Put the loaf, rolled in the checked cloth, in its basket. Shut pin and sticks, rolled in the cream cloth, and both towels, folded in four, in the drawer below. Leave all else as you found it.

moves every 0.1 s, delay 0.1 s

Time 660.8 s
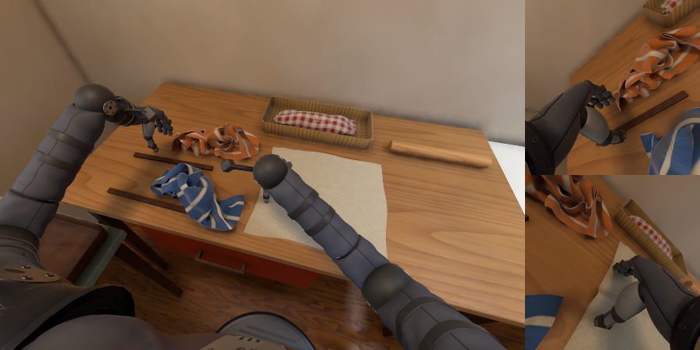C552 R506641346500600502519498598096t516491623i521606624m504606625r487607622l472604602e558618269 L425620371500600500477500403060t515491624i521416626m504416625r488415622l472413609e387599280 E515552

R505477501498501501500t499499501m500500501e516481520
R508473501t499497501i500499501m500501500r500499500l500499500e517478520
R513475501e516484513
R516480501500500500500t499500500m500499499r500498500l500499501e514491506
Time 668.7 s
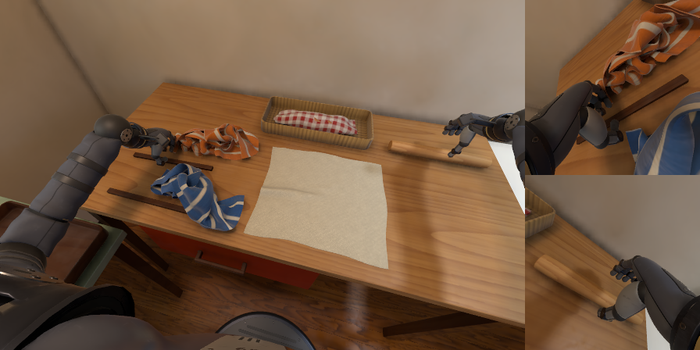C552 R644623372503599516525484596069t515505625i521589626m504589625r488590622l473591608e615586265 L425638370500600500479500402015t517474606i517432607m506456574r490460566l479461559e389606274 E515552

L500512499501501500500
L501512499
L501509500
L500506500
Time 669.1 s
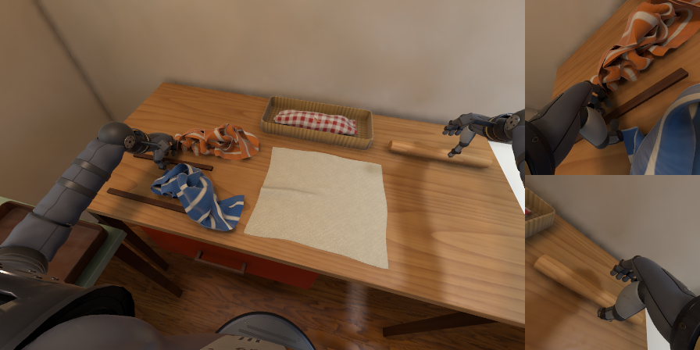C552 R644623372503599516525484596069t515505625i521589626m504589625r488590622l473591608e615586265 L425642370500600501478501402015t517474606i517432607m506456574r490460566l479461559e390607273 E515552

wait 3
L500500500
hold
L500501500
hold
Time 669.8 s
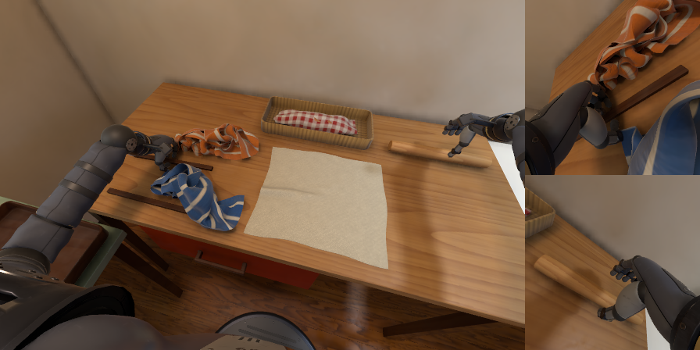C552 R644623372503599516525484596069t515505625i521589626m504589625r488590622l473591608e614586265 L425644370500600501478501402015t517474606i517432607m506456574r490460566l479461559e391608272 E515552

hold
hold
hold
L500501500
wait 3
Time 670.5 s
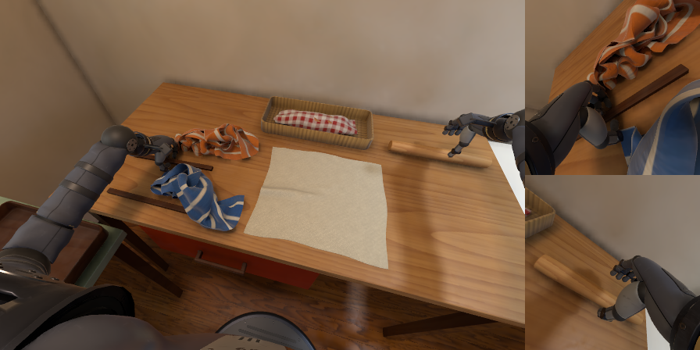C552 R644623372503599516525484596069t515505625i521589626m504589625r488590622l473591608e614586265 L425645370500600501478501402015t517474606i517432607m506456574r490460566l479461559e391608272 E515552

Lt500498500i500502500
Lt500495500i500505500
hold
Li500505500
Lt500498500i500505500
Li500505500
